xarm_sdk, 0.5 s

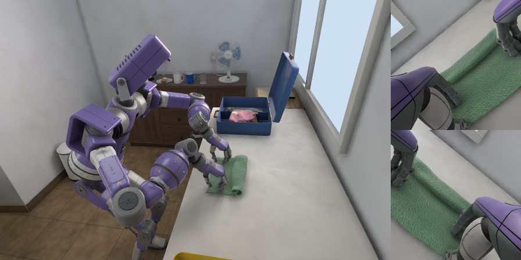R 500 -97 17, 0 0 -100, 99 15 0, 26, tips 15 26 124, 21 67 125, 4 67 125, -13 67 121. L 497 69 17, 0 -1 -100, -99 12 0, 25, tips 15 -26 124, 21 -66 126, 4 -67 126, -13 -67 122. Base. Camera 631 -801 690, -24 84 -49, 97 23 -7
right.set_servo_cartesian([500.1, -96.8, 16.6, 180.0, -0.2, 98.7])
right.set_gripper_position(229)
right.move_thumb(14.8, 25.8, 123.8)
right.move_index(20.8, 66.8, 125.3)
right.move_middle(4.1, 66.6, 124.8)
right.move_ring(-12.7, 66.7, 121.4)
left.set_servo_cartesian([497.1, 68.7, 16.9, -179.9, -0.3, -97.0])
left.set_gripper_position(219)
left.move_thumb(15.0, -26.5, 124.1)
left.move_index(20.9, -65.7, 125.9)
left.move_middle(4.1, -66.7, 125.5)
left.move_ring(-12.7, -66.5, 121.7)
base.move(0.0, 0.0, 0.0)

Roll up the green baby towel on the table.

right.set_servo_cartesian([499.3, -97.3, 12.6, 180.4, -0.2, 98.7])
right.set_gripper_position(87)
right.move_thumb(14.8, 33.8, 124.7)
right.move_index(20.8, 57.6, 125.4)
right.move_middle(4.1, 57.7, 125.2)
right.move_ring(-12.7, 57.1, 121.4)
left.set_servo_cartesian([496.4, 68.8, 12.7, -180.4, -0.3, -97.1])
left.set_gripper_position(50)
left.move_thumb(15.0, -34.9, 124.7)
left.move_index(20.9, -52.5, 125.1)
left.move_middle(4.1, -56.4, 125.3)
left.move_ring(-12.7, -56.9, 121.7)
base.move(-0.1, 0.0, 0.0)
